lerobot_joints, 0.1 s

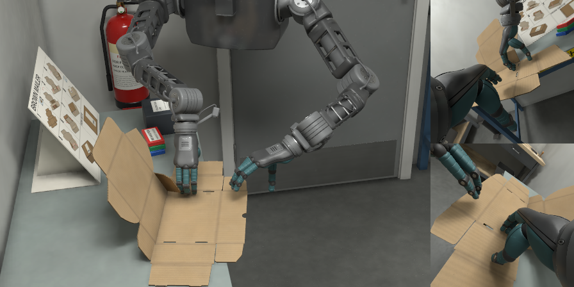R joints 78 -1 -83 51 56 -64 42, 681 73 842, -11 -3 -99, 97 24 -11, 61, tips 15 8 125, 21 83 125, 4 85 125, -12 86 122. L joints 43 41 -34 76 94 -53 -50, 671 239 848, 24 -31 -92, -56 73 -39, 96, tips 15 12 123, 21 -106 124, 4 -107 125, -13 -107 121. Torso joints 254. Base. Camera 2157 675 1897, -81 -29 -51, -31 95 -5
{"right_j1.pos": 78.2, "right_j2.pos": -0.6, "right_j3.pos": -82.7, "right_j4.pos": 50.6, "right_j5.pos": 56.5, "right_j6.pos": -64.3, "right_j7.pos": 41.8, "right_grip.pos": 63, "right_thumb_x.pos": 15.0, "right_thumb_y.pos": 8.2, "right_thumb_z.pos": 124.5, "right_index_x.pos": 20.7, "right_index_y.pos": 83.2, "right_index_z.pos": 125.5, "right_middle_x.pos": 3.9, "right_middle_y.pos": 85.0, "right_middle_z.pos": 125.2, "right_ring_x.pos": -12.1, "right_ring_y.pos": 85.6, "right_ring_z.pos": 121.6, "left_j1.pos": 42.5, "left_j2.pos": 41.3, "left_j3.pos": -34.4, "left_j4.pos": 75.8, "left_j5.pos": 94.2, "left_j6.pos": -52.7, "left_j7.pos": -50.1, "left_grip.pos": 100, "left_thumb_x.pos": 15.0, "left_thumb_y.pos": 12.5, "left_thumb_z.pos": 122.9, "left_index_x.pos": 20.9, "left_index_y.pos": -105.7, "left_index_z.pos": 124.0, "left_middle_x.pos": 4.0, "left_middle_y.pos": -106.6, "left_middle_z.pos": 124.9, "left_ring_x.pos": -12.5, "left_ring_y.pos": -107.3, "left_ring_z.pos": 121.5, "t1.pos": 254.3, "forward.pos": 0.0, "left.pos": 0.0, "turn_left.pos": 0.0}

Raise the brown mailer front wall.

{"right_j1.pos": 77.5, "right_j2.pos": -1.2, "right_j3.pos": -83.1, "right_j4.pos": 49.3, "right_j5.pos": 57.1, "right_j6.pos": -64.8, "right_j7.pos": 41.0, "right_grip.pos": 70, "right_thumb_x.pos": 15.1, "right_thumb_y.pos": 8.1, "right_thumb_z.pos": 124.5, "right_index_x.pos": 21.7, "right_index_y.pos": 92.1, "right_index_z.pos": 125.5, "right_middle_x.pos": 4.0, "right_middle_y.pos": 88.4, "right_middle_z.pos": 126.2, "right_ring_x.pos": -12.0, "right_ring_y.pos": 85.9, "right_ring_z.pos": 121.6, "left_j1.pos": 29.2, "left_j2.pos": 43.1, "left_j3.pos": -24.9, "left_j4.pos": 77.6, "left_j5.pos": 104.3, "left_j6.pos": -46.6, "left_j7.pos": -62.8, "left_grip.pos": 100, "left_thumb_x.pos": 15.0, "left_thumb_y.pos": 12.6, "left_thumb_z.pos": 123.2, "left_index_x.pos": 20.8, "left_index_y.pos": -105.7, "left_index_z.pos": 124.0, "left_middle_x.pos": 3.9, "left_middle_y.pos": -106.0, "left_middle_z.pos": 125.0, "left_ring_x.pos": -12.5, "left_ring_y.pos": -107.3, "left_ring_z.pos": 121.5, "t1.pos": 253.6, "forward.pos": -0.1, "left.pos": 0.2, "turn_left.pos": 0.0}
